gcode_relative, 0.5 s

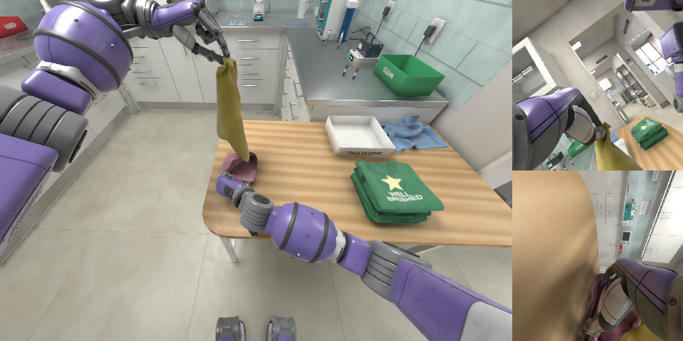R 506 74 815, 82 -15 -56, 21 98 5, 46, tips 15 5 124, 15 89 125, 7 43 74, -10 41 66. L 594 75 1171, -6 -69 -72, 7 72 -70, 0, tips 18 -41 123, 16 -57 125, 6 -45 63, -11 -43 56. Base. Head 0 52. Camera 161 0 1310, 62 0 -78, 0 -100 0

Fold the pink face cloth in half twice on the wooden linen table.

T1 G91 G1 X-0.6 Y-1.3 Z1.1 A-0.3 B0.0 C0.3 S67.2
T1 M100 (thumb) 0.0 -9.7 -0.6
T1 M100 (index) 0.1 9.3 -0.5
